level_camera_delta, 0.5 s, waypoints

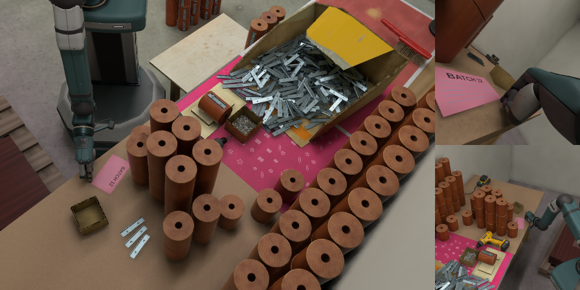R -276 1138 528, 8 82 -57, 5 -57 -82, 0, tips 21 44 81, 17 48 125, 6 43 74. Camera 1829, 11 85 51, 99 -13 0

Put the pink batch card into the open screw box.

R534499468500495500500t500500500i500500500m500500500
